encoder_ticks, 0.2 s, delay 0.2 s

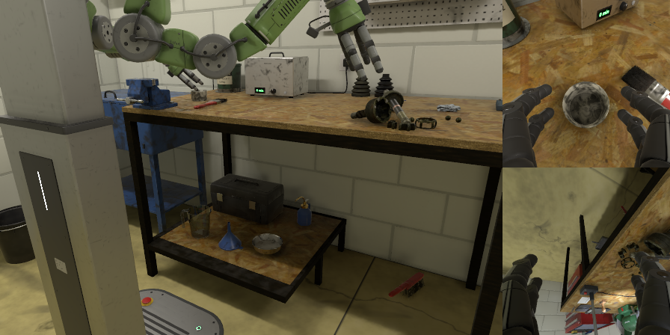R joints 57 -25 88 73 123 144 42, 323 -565 888, 23 -35 -91, 90 42 7, 126, tips 18 -74 147, 18 74 147, -18 74 147, -18 -74 147. L joints 25 44 24 28 67 -89 50, 759 344 776, 56 -43 -71, -60 -80 0, 93, tips 18 54 147, 18 -55 147, -18 -55 147, -18 55 147. Torso joints 731. Camera -532 -799 942, 79 52 -33, 54 -84 -3
2697,1763,3053,2877,3448,3691,2521,126,18,-74,147,18,74,147,-18,74,147,-18,-74,147,2337,2544,2320,2363,2807,1035,2619,93,18,54,147,18,-55,147,-18,-55,147,-18,55,147,731

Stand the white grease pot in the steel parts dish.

2698,1762,3054,2877,3448,3691,2520,126,18,-74,147,18,74,147,-18,74,147,-18,-74,147,2317,2618,2216,2318,2781,1129,2548,89,18,53,147,18,-52,147,-18,-52,147,-18,52,147,731
